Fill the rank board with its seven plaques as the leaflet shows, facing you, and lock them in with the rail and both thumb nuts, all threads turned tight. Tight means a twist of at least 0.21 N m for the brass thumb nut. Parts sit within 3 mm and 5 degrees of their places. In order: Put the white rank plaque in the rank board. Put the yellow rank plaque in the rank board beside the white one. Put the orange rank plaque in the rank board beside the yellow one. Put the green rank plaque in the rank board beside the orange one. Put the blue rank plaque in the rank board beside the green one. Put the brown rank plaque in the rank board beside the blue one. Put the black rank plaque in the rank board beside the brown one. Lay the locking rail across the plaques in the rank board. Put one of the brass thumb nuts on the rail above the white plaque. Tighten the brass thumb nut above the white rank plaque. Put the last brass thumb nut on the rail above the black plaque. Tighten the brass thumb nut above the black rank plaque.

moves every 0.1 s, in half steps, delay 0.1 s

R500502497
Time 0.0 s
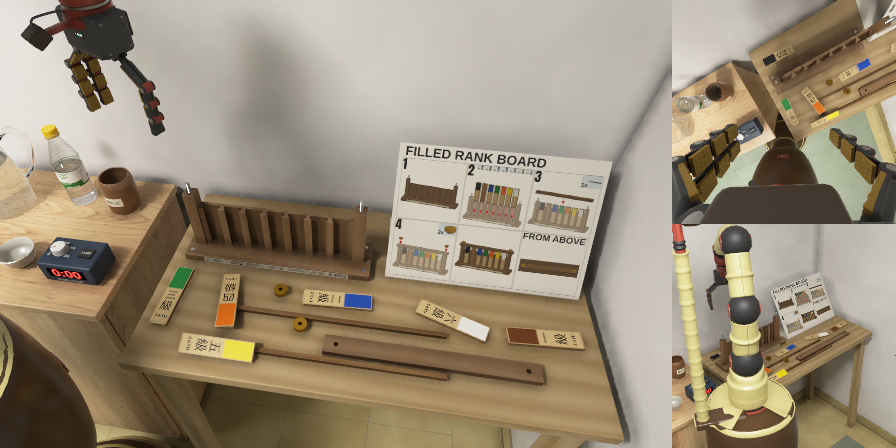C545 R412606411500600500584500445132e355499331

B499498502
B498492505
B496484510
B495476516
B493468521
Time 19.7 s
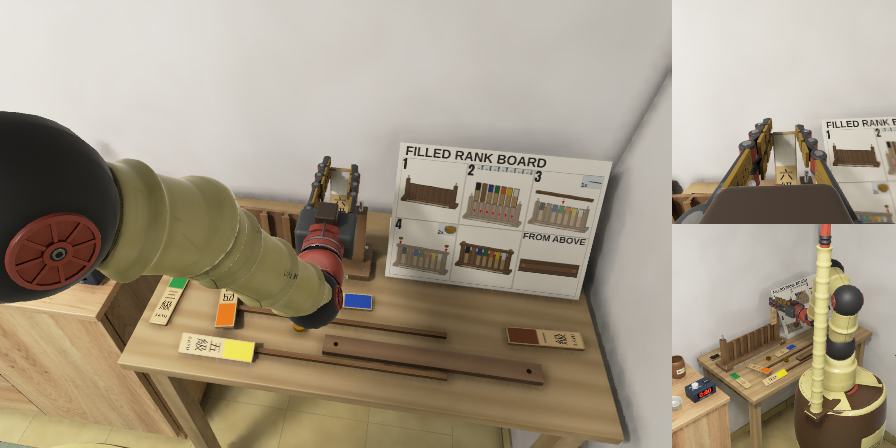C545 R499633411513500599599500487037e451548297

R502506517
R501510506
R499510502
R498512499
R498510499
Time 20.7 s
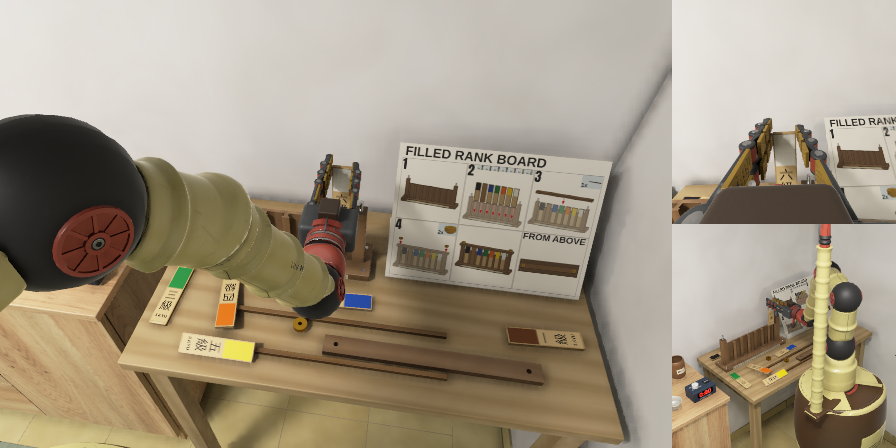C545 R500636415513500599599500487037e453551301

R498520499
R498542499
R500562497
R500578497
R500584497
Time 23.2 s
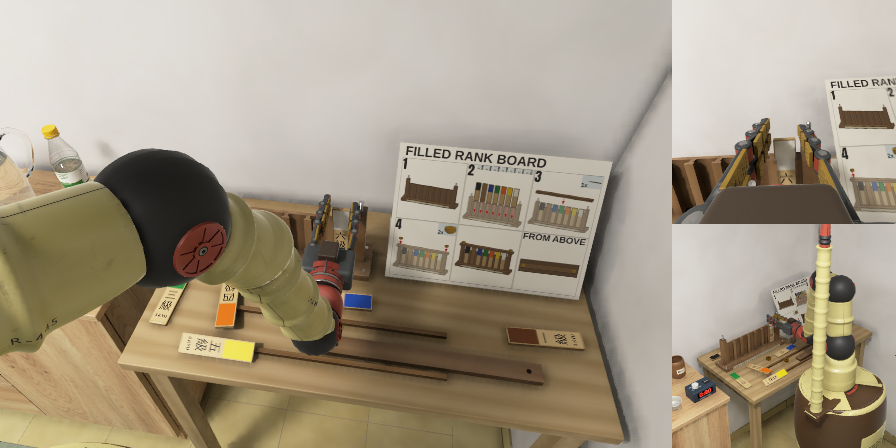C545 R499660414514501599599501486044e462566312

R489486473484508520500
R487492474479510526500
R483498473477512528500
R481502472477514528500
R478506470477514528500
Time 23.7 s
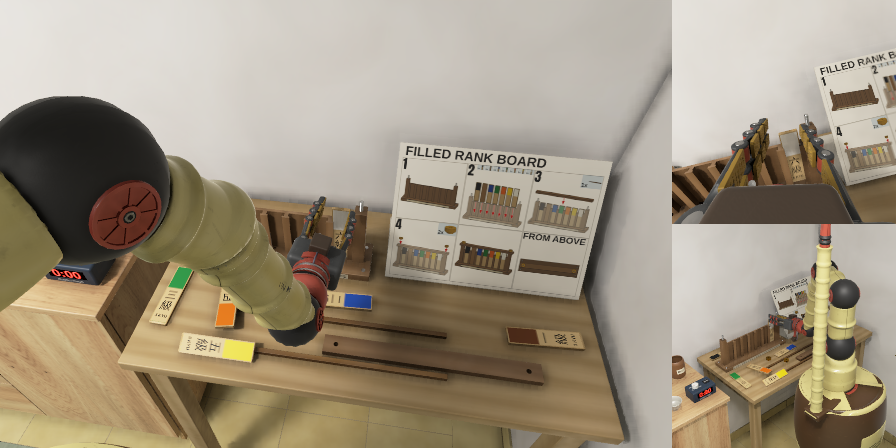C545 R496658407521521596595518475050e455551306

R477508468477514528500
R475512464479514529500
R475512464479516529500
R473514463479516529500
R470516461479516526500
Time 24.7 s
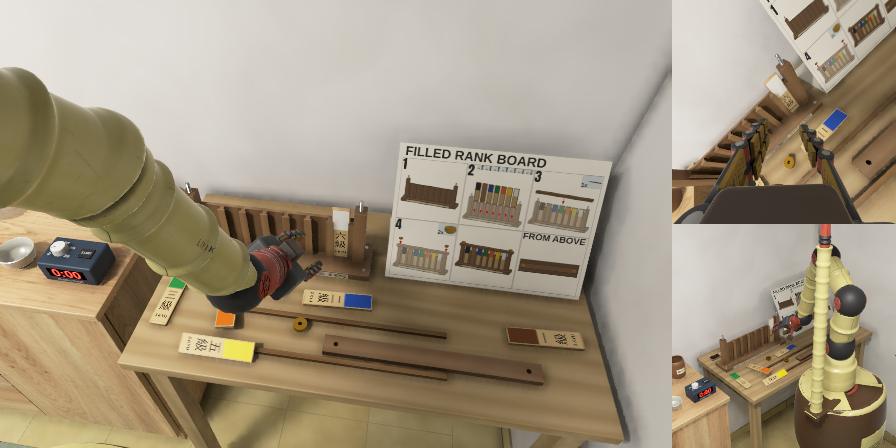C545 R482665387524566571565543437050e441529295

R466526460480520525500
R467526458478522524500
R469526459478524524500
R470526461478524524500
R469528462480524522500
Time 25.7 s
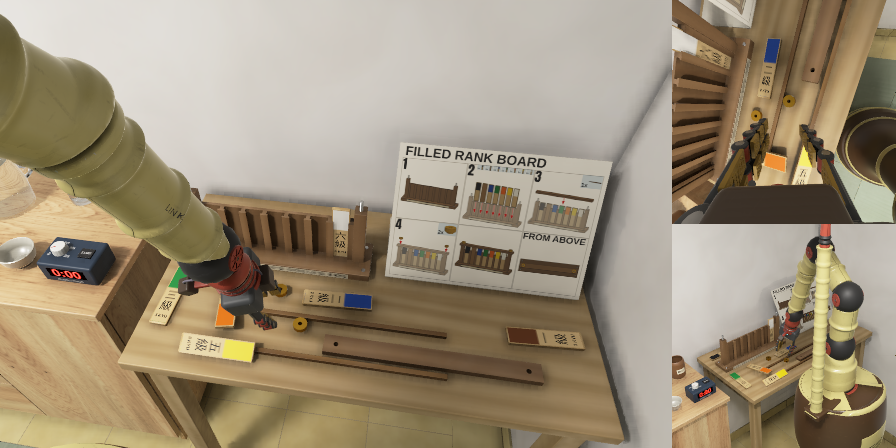C545 R466679368513594531513529405050e438522301

R475532470475522518500
R480532474475522516500
R480536477473520514500
R487538482477516512500
R490540484482512509500
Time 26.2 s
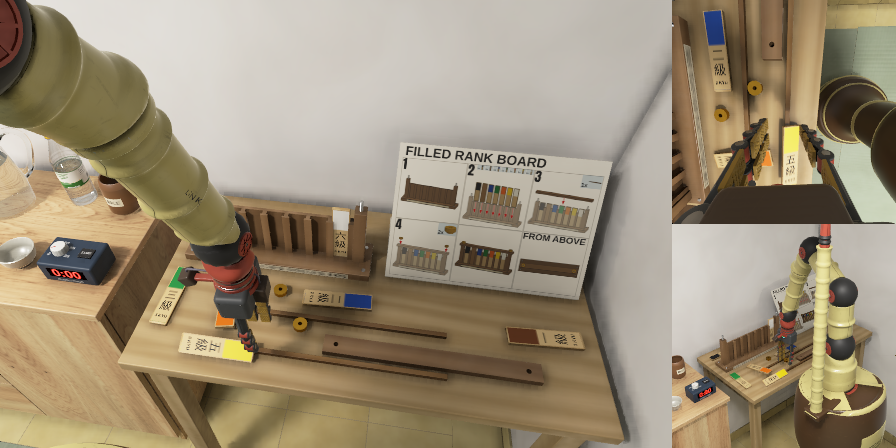C545 R460687361503600506491506401050e440526311

R493532489492508504500
R497520495
R500510497500500500500
hold
hold
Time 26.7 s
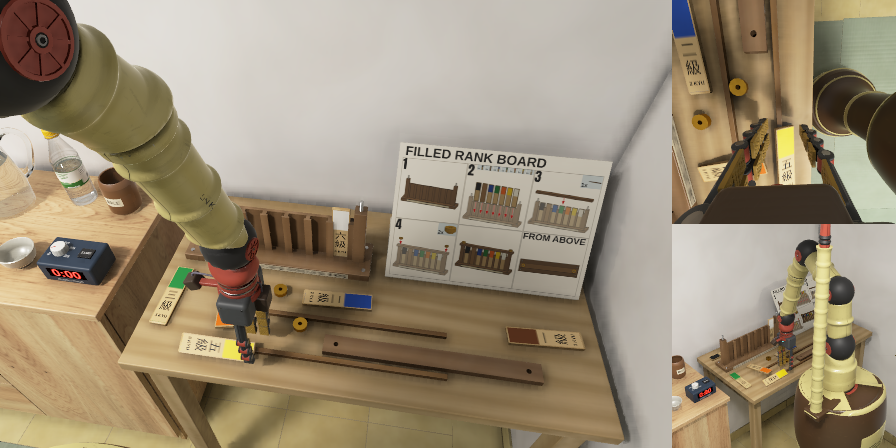C545 R459693359500600500487500401050e443531317

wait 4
R501502498
hold
hold
hold
R497508497
R497516497
R497526497500502500500
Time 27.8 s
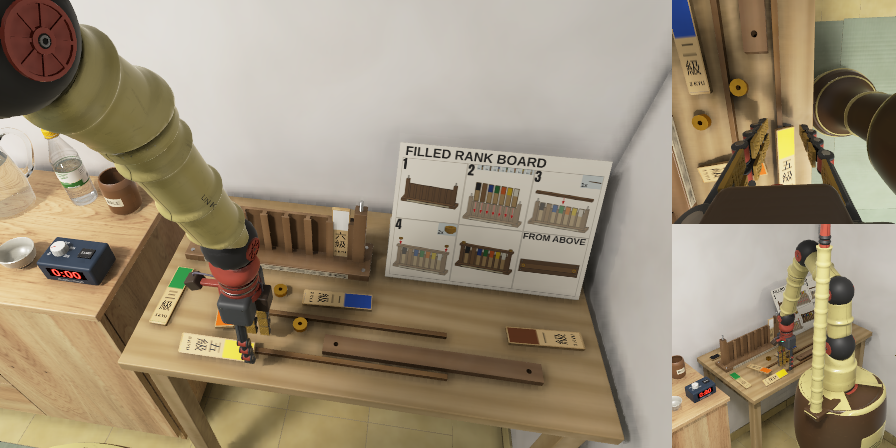C545 R459694359500600500487500401050e443531318

R497528497
R498530496
R498528496500500500475
R500522497
R500514500
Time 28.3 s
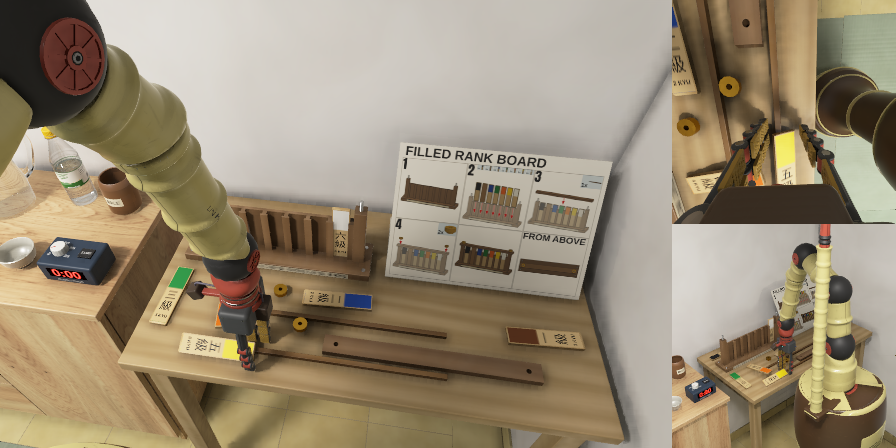C545 R459701359500600500486500401050e444536322

hold
hold
hold
hold
hold
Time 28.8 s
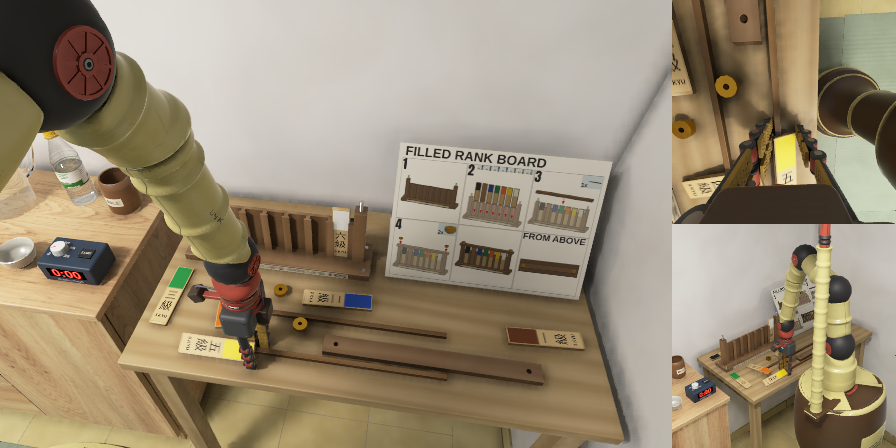C545 R459702359500600500486500401036e444537323

hold
R500496497
R500488497
R499480494
R498478490500502500500
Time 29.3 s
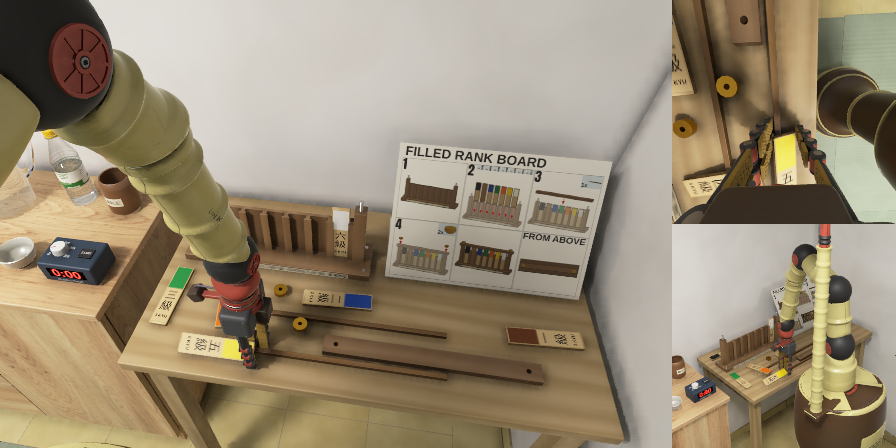C545 R458701359500600500486500401035e444536322

R496486476500506500500
R496496466500510500500
R496506461500510500500
R495510465500508500500
R496516476500506500500
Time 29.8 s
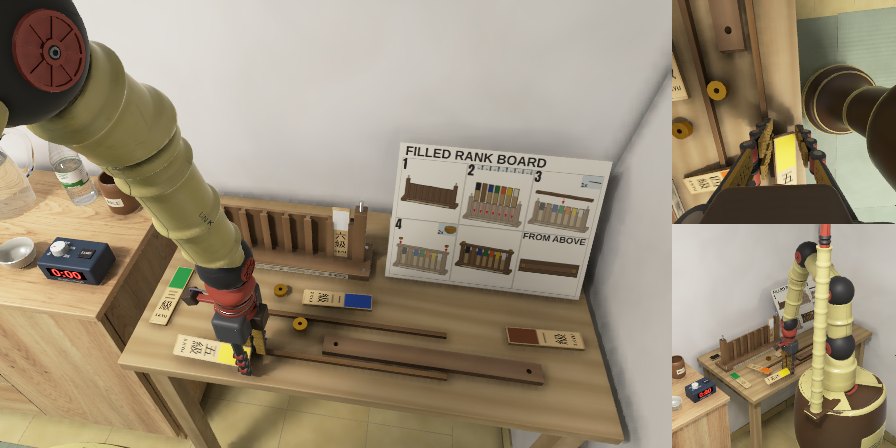C545 R458698353500600500480500402035e443533318

R498522486
R499520494
R501512498500500500515
R500504500
hold
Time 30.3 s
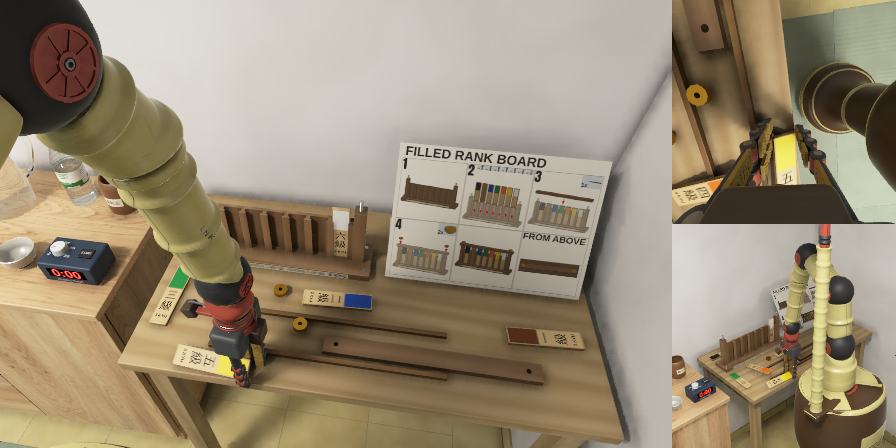C545 R457702350500600500478500403035e444535319

hold
hold
hold
hold
hold
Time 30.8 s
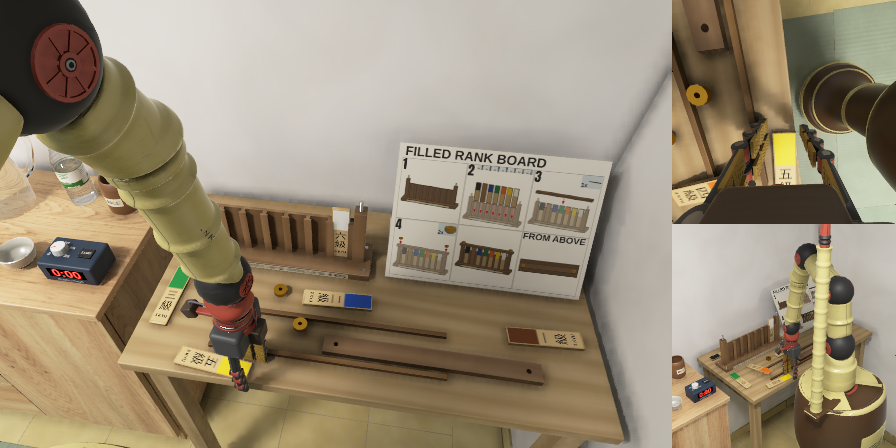C545 R457702350500600500477500403050e444535319

hold
R501504498500500500475
hold
hold
hold
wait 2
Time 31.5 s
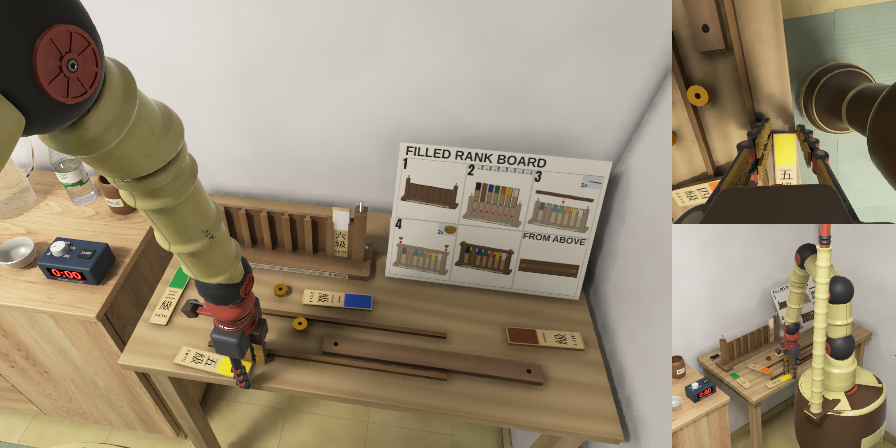C545 R457702350500600500477500403038e445535319

hold
hold
hold
hold
R500494497503500500500
R500484497504498498500
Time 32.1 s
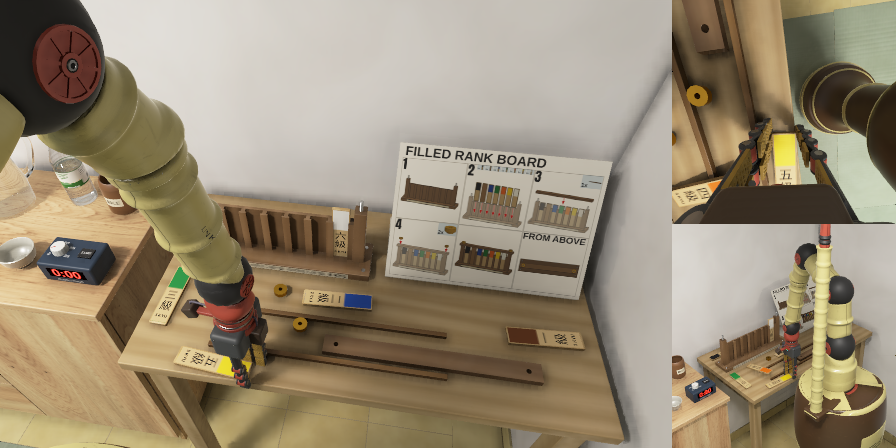C545 R457702350500600500477500403037e445535319

R503472500509492495500
R504464501516486493500
R507462501522480489500
R509464502524478486500
R509468502521480486500
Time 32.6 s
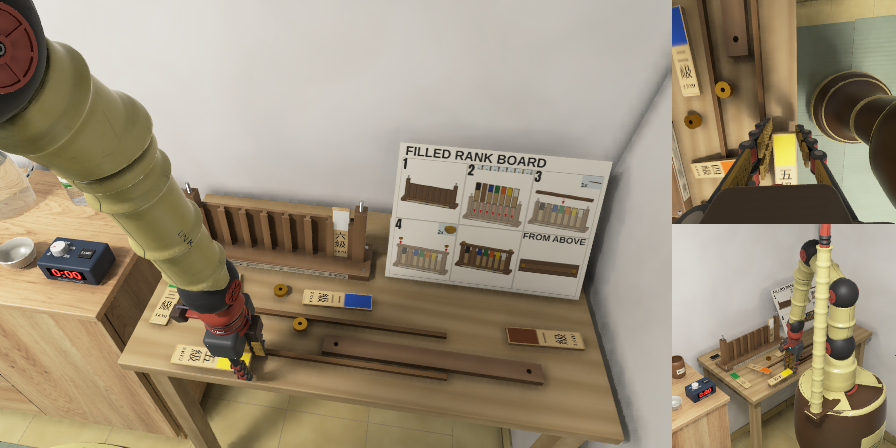C545 R459694350506599514489514402037e441528310

R510470503518482487500
R511472506517482485500
R512468507518480484500
R512462507519478482500
R516458513521476481500
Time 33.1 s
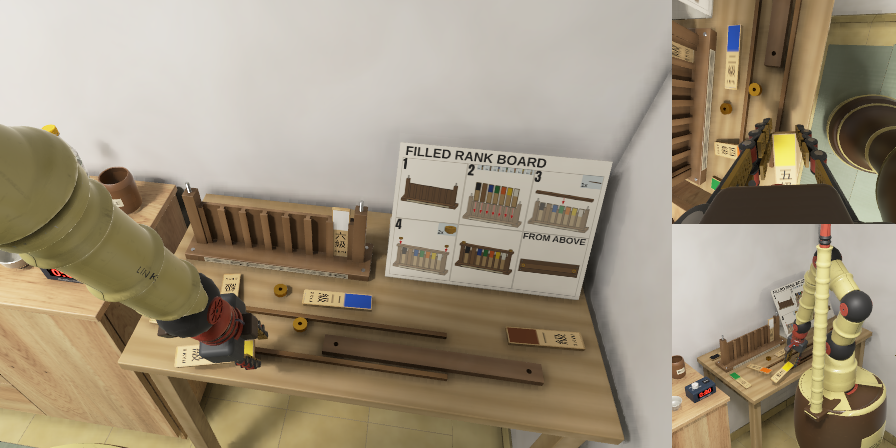C545 R461685352515593533510532406037e433528289

R519458515521474481500
R519456518519474479500
R521454522520476478500
R521452525522476476500
R523452526522476476500
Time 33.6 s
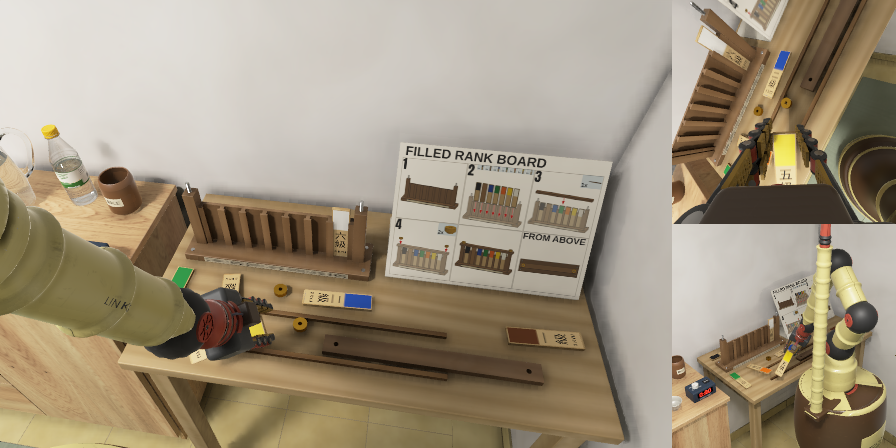C545 R466673357521582554538544418037e428527275

R523452532520478475500
R524452534520478475500
R522452536521478474500
R523452539521478474500
R524454540520480472500
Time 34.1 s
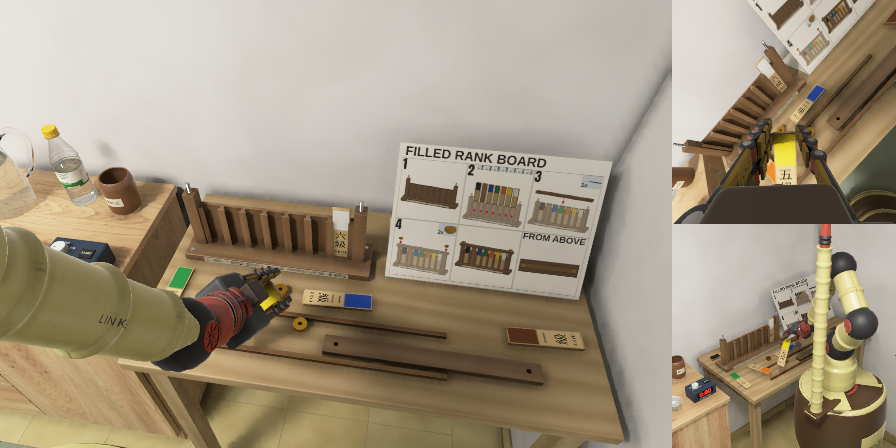C545 R472659366525564572564545438037e426527269

R525456543520482472500
R525456546521482471500
R524458547521482471500e515516517
R522460549521482471500e525510533
R522462549521484471500e531510541
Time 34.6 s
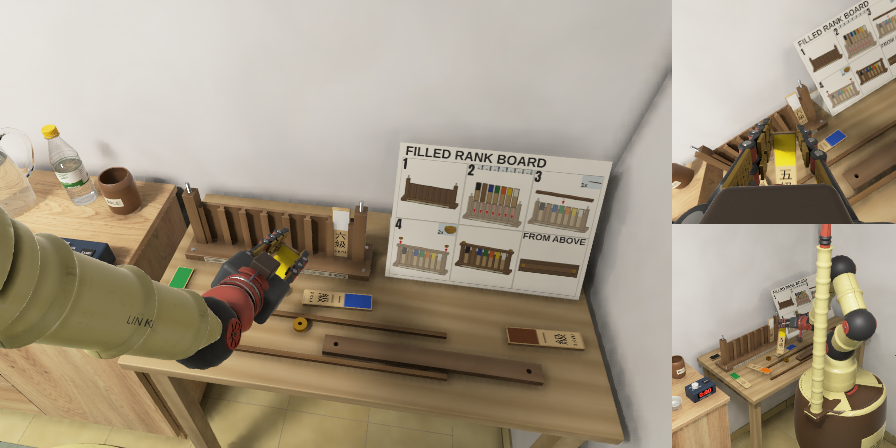C545 R478648378525544586584535458037e427531270

R521464550521484471500e536512544
R520466549521484471500e539516547
R518470548523484472500e543518552
R516472547523486472500e544524554
R515478543523488472500e543524552
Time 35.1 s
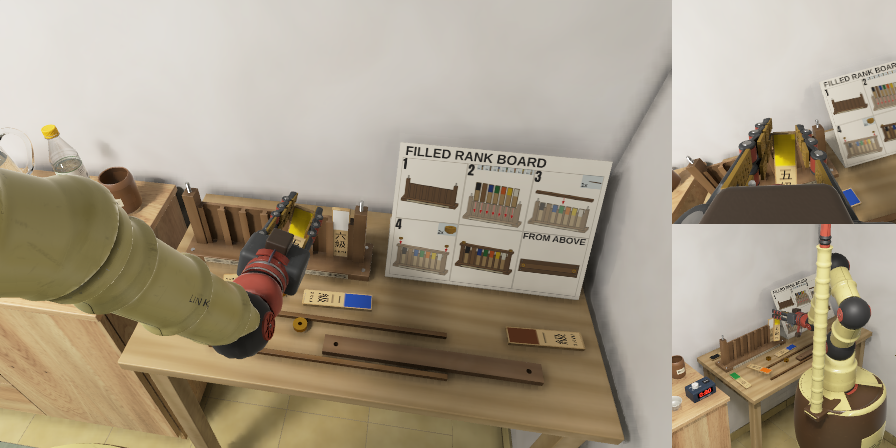C545 R483638392520520596596518476037e437535283

R511482537520490475500e541526551
R509486533518492478500
R507488529514492483500
R507494526509494489500
R506496525
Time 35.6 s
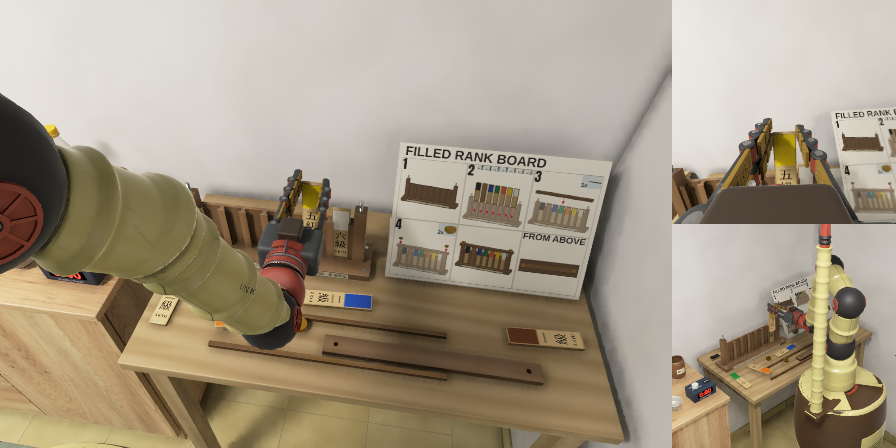C545 R486634402514501599599501486037e446541294

R504498521501500498500
R502498514
hold
hold
hold
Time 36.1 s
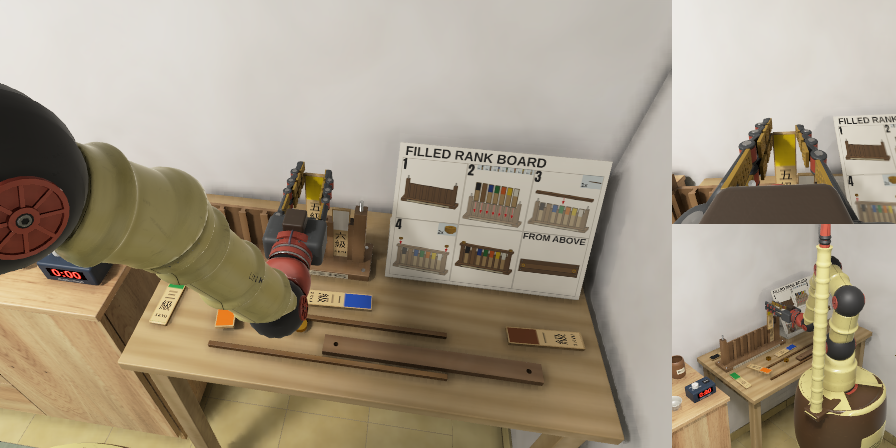C545 R487633406514500599599500486037e447543297

hold
R499500507
R501500518
R503500531
R503500538
R501502537
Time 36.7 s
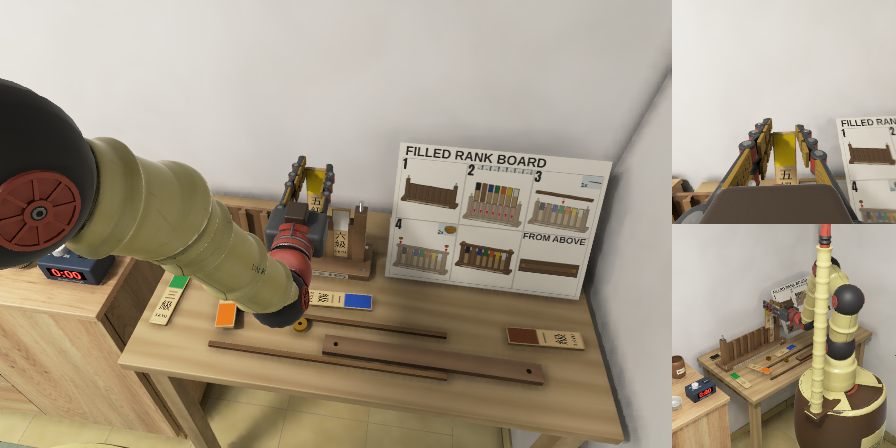C545 R487633411514500599599500486037e447544299

R502500530
R502504517
R502508507
R500512500
R498512499
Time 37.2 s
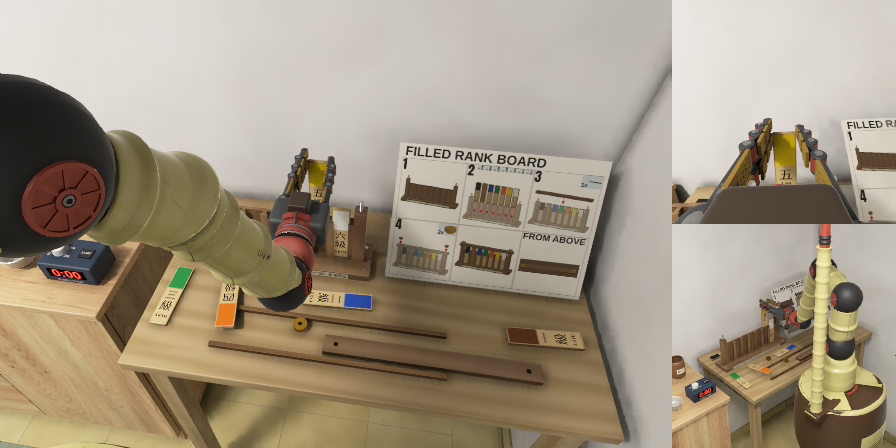C545 R488634417514500599599500486037e448546303

R498510499
R498506499
hold
R500502497
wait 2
R500508497
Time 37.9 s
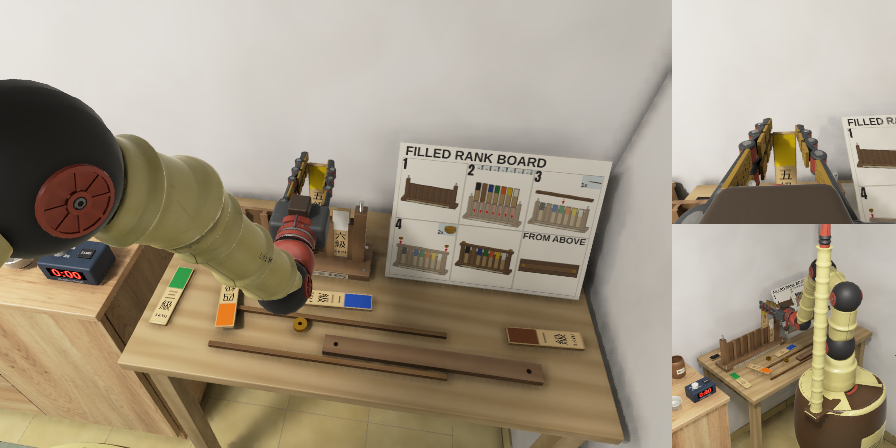C545 R488636417514500599599500486037e449548304

R498520499
R498544499
R500564497
R500580497e529554541
R500584497e534554550
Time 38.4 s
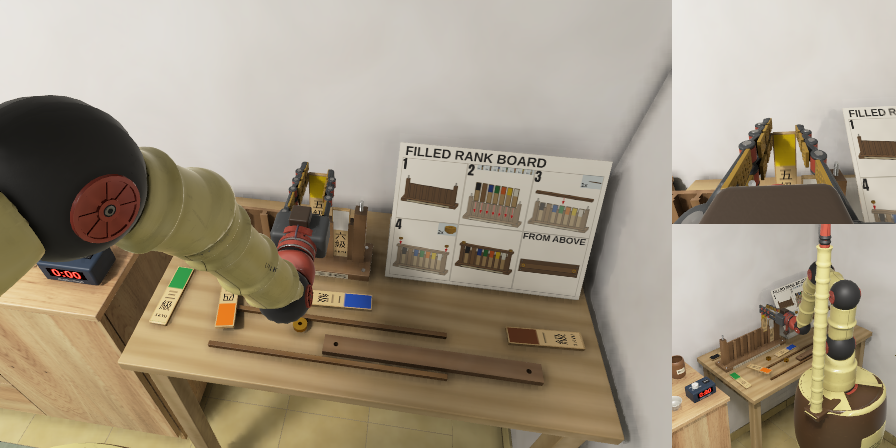C545 R488644417514500599599500486037e451553308

R500576497
R500560497
R500534497
R500518497500500500510
R500506497500500500507
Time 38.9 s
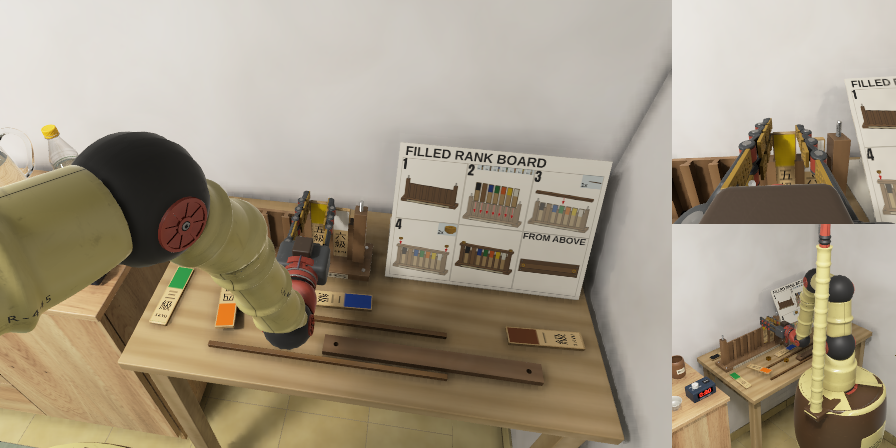C545 R488661417514499599599500486037e457566317

hold
hold
hold
hold
hold
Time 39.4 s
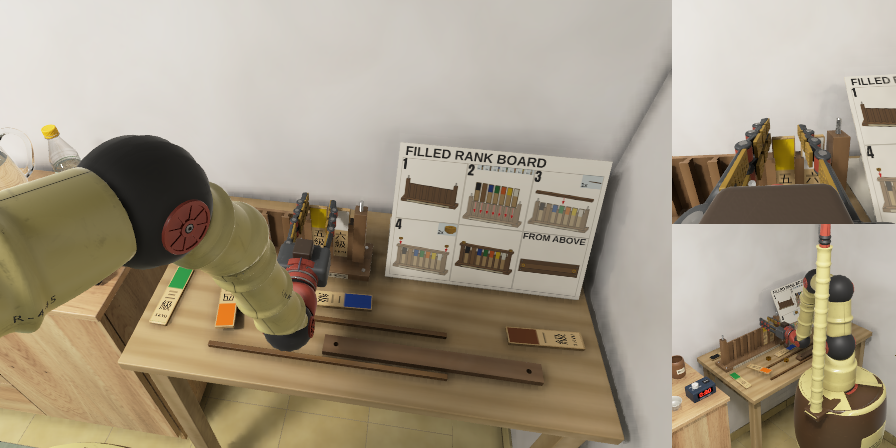C545 R488662417514500599599500486044e458566317

hold
R498496493
R496490486499500502506
R495484478497502507500
R493482474495504516500
R490486474492504527500
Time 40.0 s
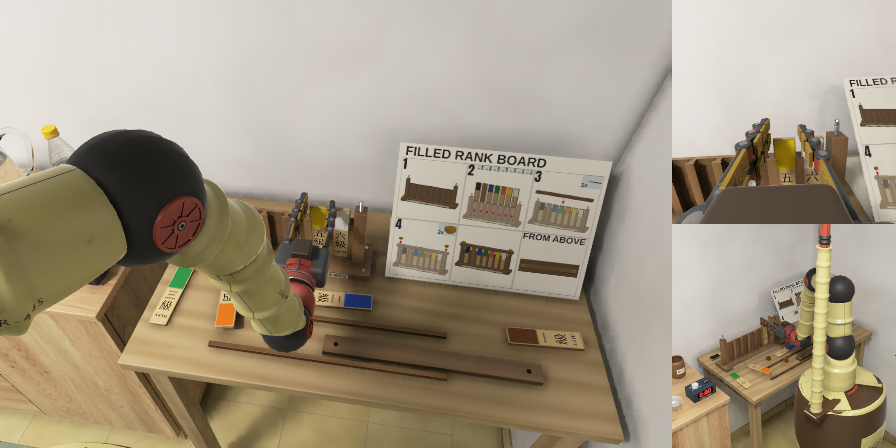C545 R487660415514501599599502486044e457563315

R490492477488506534500
R489496478487508536500
R488498477488510537500
R486498476490510535500
R486500473490510535500
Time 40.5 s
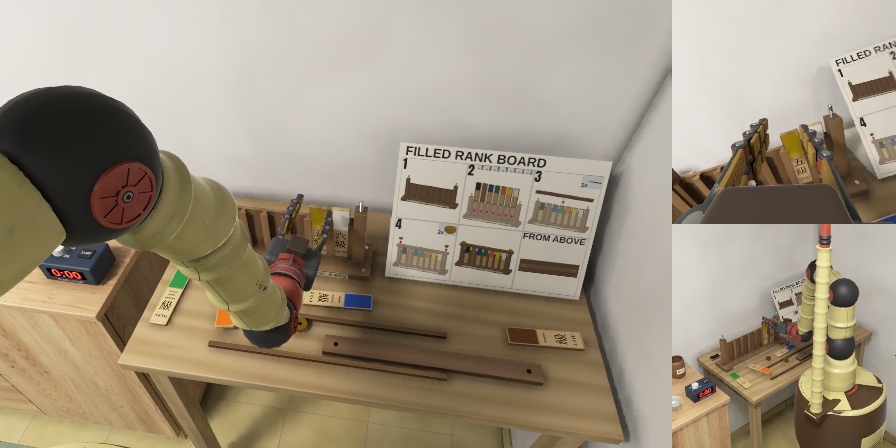C545 R485658409518516597593529478050e452551310

R486502473490512535500
R483504473488512534500
R481504472488512534500
R480504471490514535500
R480504471490514535500
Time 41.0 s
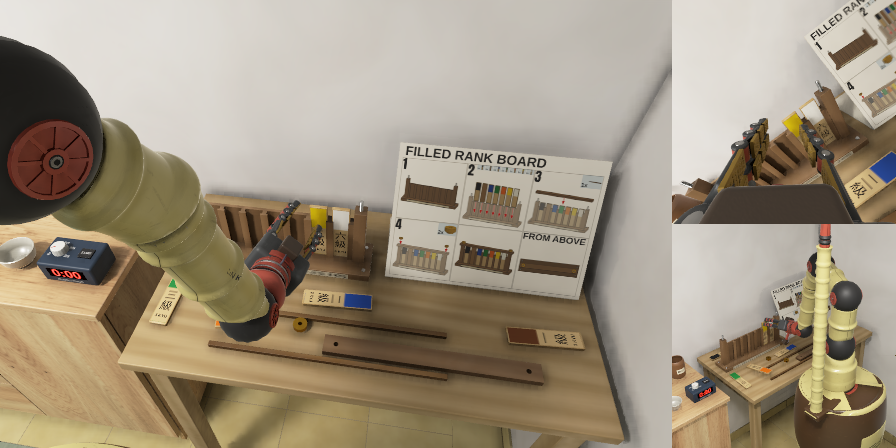C545 R481658402520532593577553465050e447540305

R480506471488514534500
R480508471488516534500
R477508471489516532500
R475510470489516532500
R477510471489518532500
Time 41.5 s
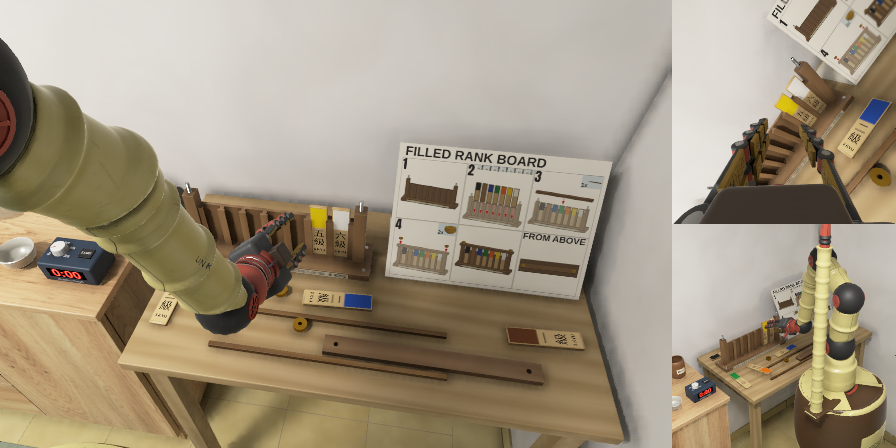C545 R475660394521547586551570449050e442532300

R477510471489520532500
R476510473488520531500
R476512473488520531500
R474512474488522531500
R474514474489522530500
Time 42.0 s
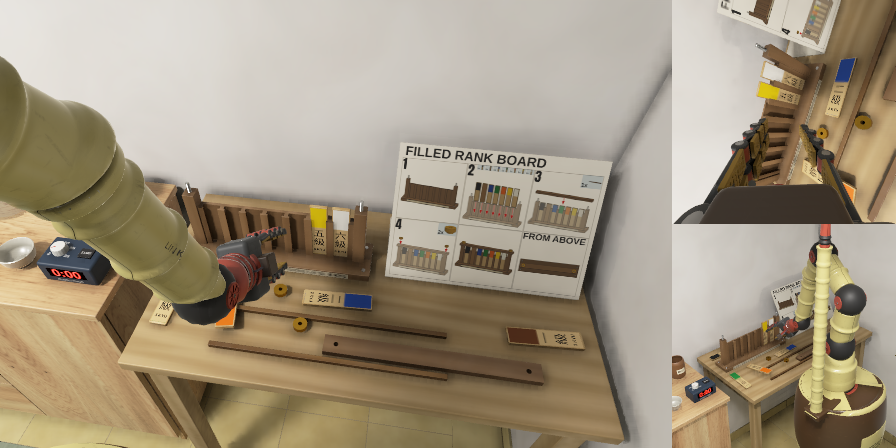C545 R469662387519562576519574436050e438525297

R474514474487522528500
R474514474487524528500
R475514477487524528500
R475516480487524526500
R475516480487526526500
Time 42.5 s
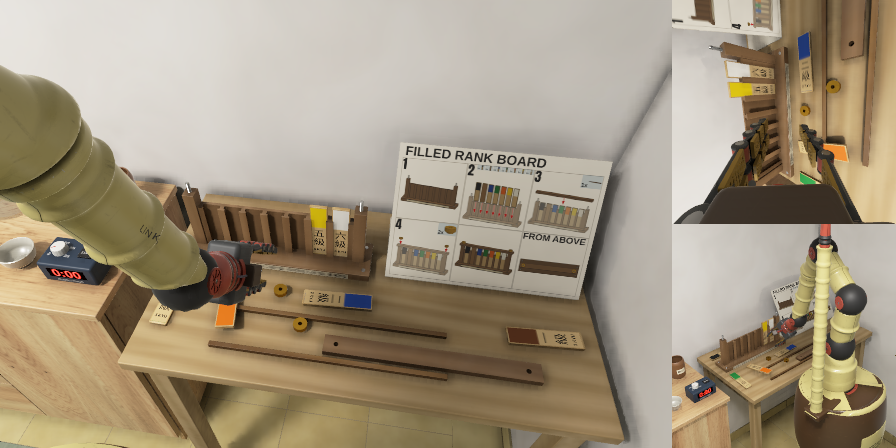C545 R462665381516574565485567427050e435521295

R475514480487526526500
R477516481486526524500
R477516484487528523500
R476518486487528523500
R478516485485530522500
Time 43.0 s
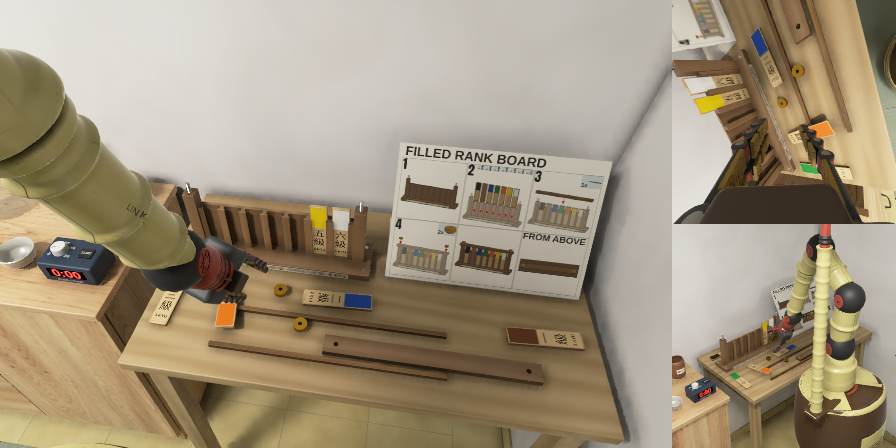C545 R456670377513585552453551428050e433518298

R479516488484530520500
R478518490485530519500
R479520488486530517500
R480518489485530516500
R481516492485532516500
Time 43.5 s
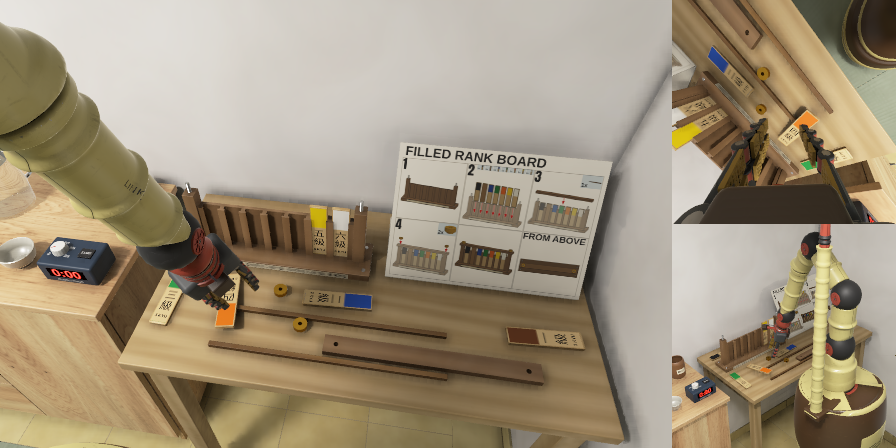C545 R450674374509593536427531439050e432517303

R481518495483532515500
R484518495482532513500
R487518494478530511500
R488516496478530508500
R488518496478530508500
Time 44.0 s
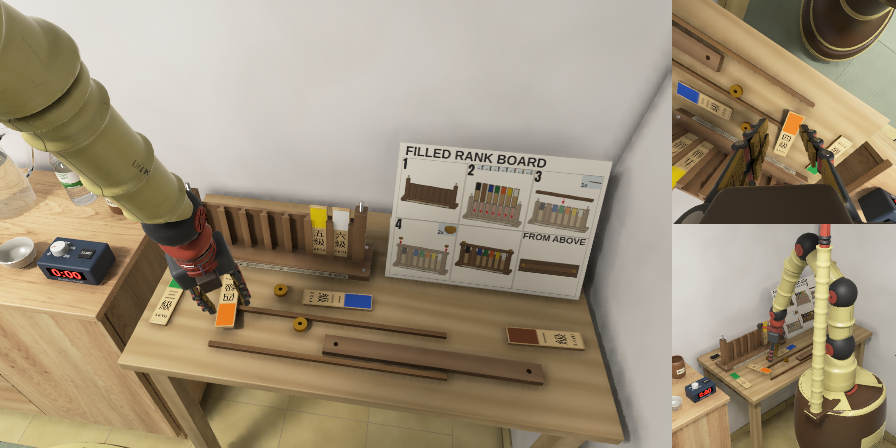C545 R446678372505598518409512460050e432520311

R488518496477530507500
R491518495474528507500
R493520499477528507500
R494526498481524505500
R494530498485516503500
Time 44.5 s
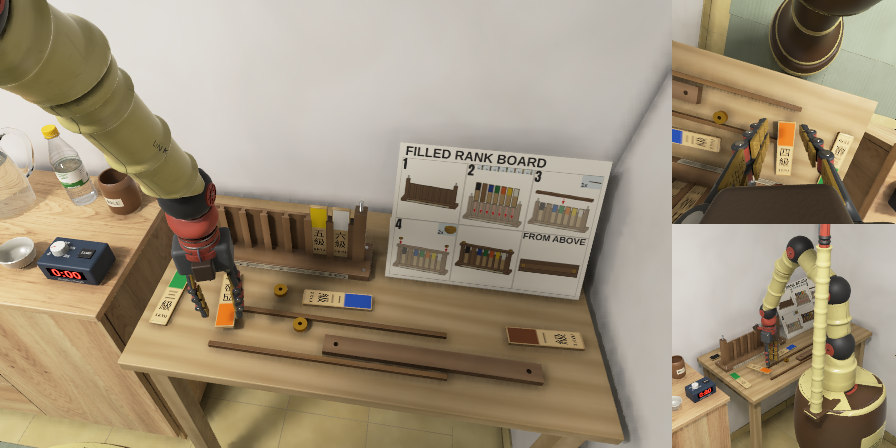C545 R443683372501600495401500484050e432525322

R497528497492508501500
R498520499
R500510497
hold
hold
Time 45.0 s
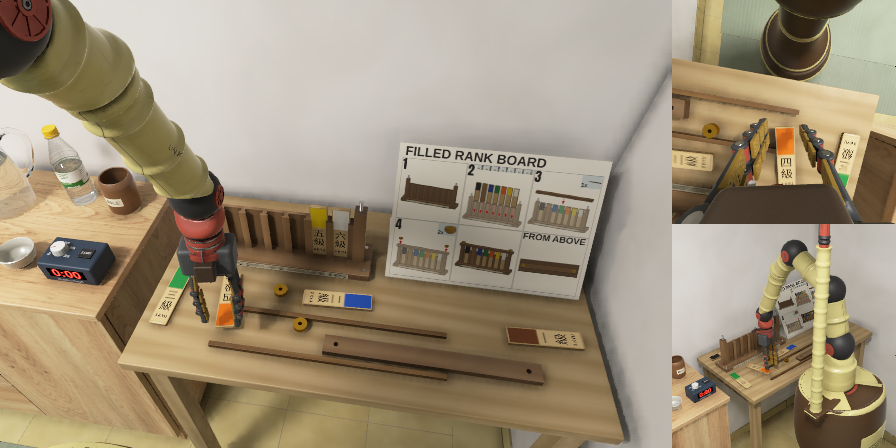C545 R442688372499599488400498492050e433530328

hold
R500508500
R498518499
R498530499502500501500
R498534499
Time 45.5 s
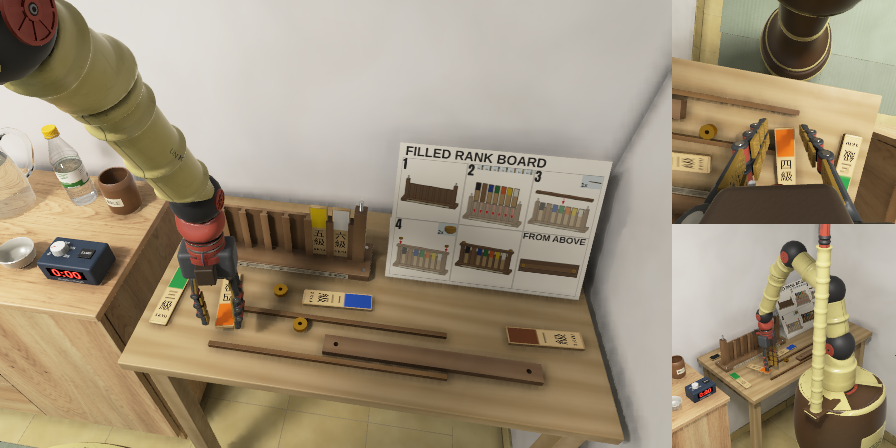C545 R442691372499599488400498492050e433532329

R500532497
R500528497500498500476
R500518497
R500512497
hold
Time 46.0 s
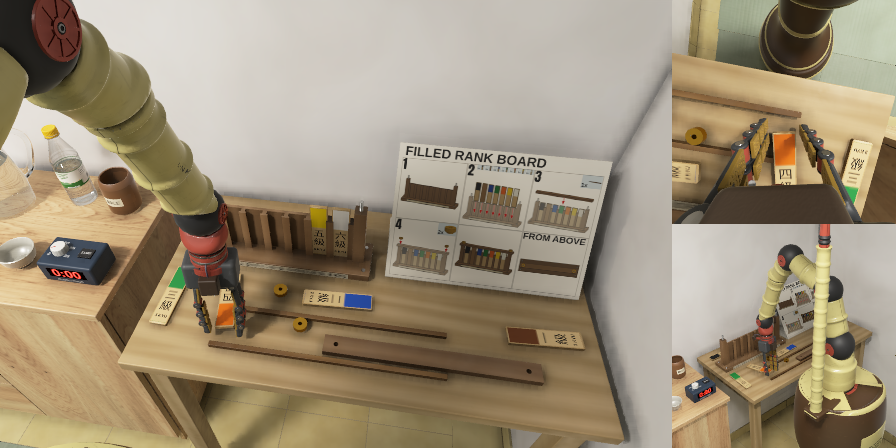C545 R442698372499599488400498491050e434537333

hold
hold
hold
hold
hold
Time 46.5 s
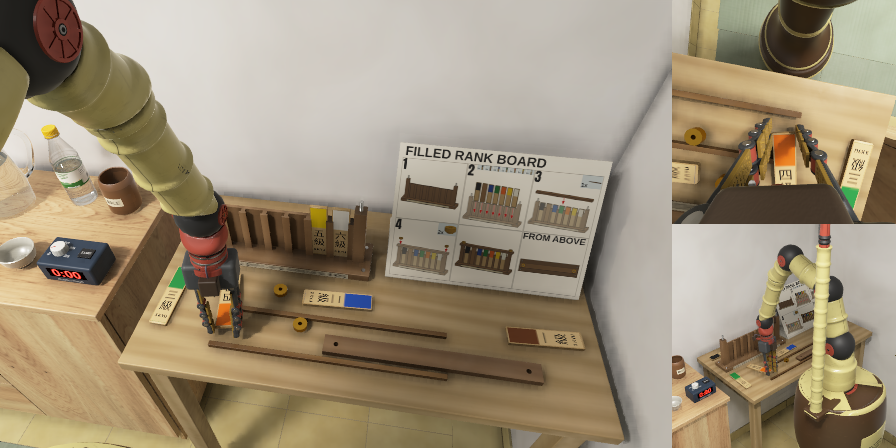C545 R442698372499599488400498491037e434537334

R501494498503500500500
R501486498504498501500
R503478497508490499500
R503474497514484496500
R503474497519476495500
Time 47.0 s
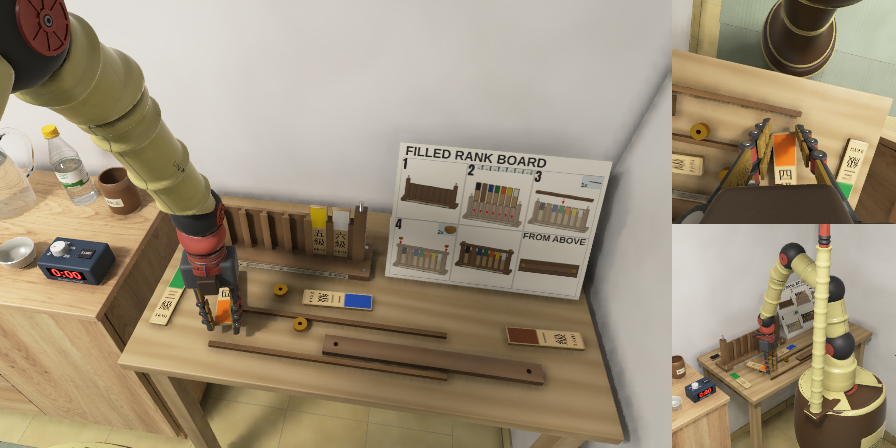C545 R442694372500600493401499487037e434534331

R505478497525472494500
R507482498525470494500
R507480498523472493500
R508480496523472490500
R508478493523470490500
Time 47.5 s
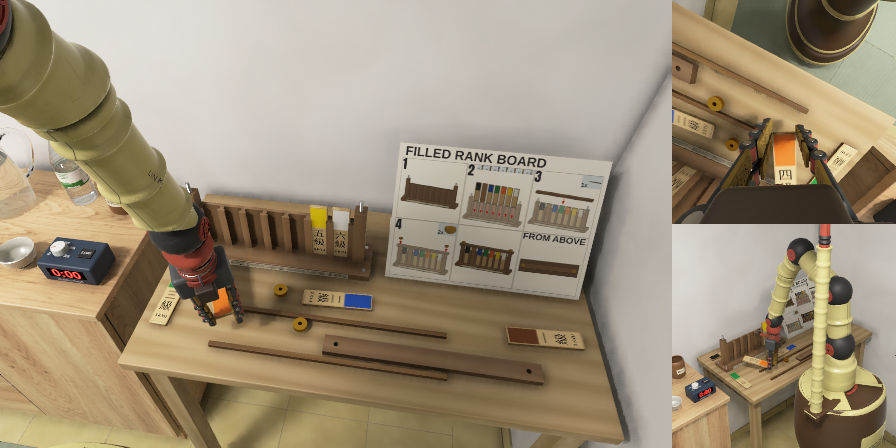C545 R444688372505599514408510463037e432527320

R509476495522470489500
R511476496518470487500
R510474498517468485500
R511474499515468484500
R513472500515468484500
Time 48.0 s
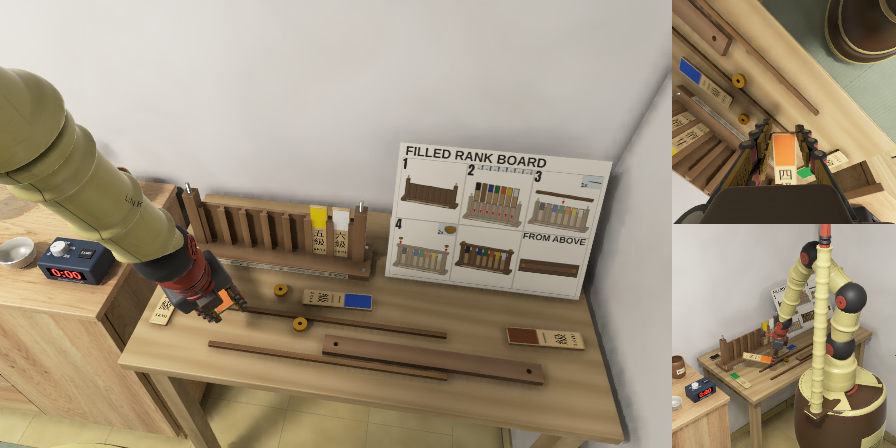C545 R446681371509594534424528442037e430525302

R514472498514470483500
R514472498515470481500
R514472501516470480500
R516472503515470478500
R516470503513472477500
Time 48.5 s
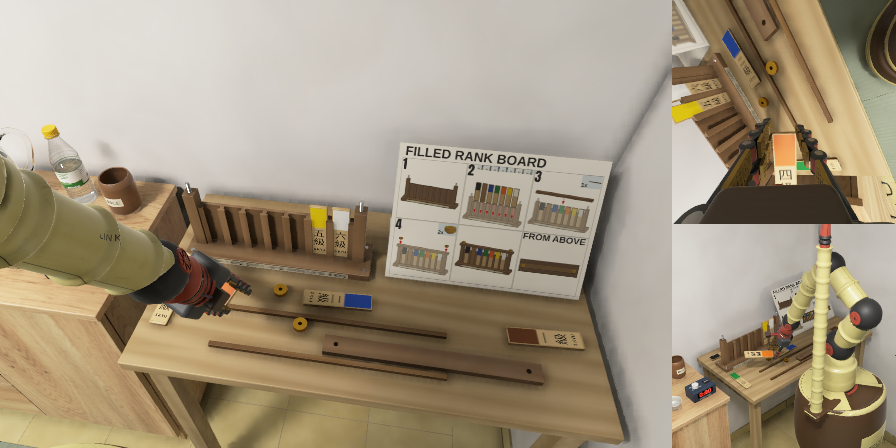C545 R450674371512586549449548429037e426530280

R516470505513472477500
R515470507514472476500
R517470508514474476500
R517470508514476476500e485522452
R518470509513476474500e491506472
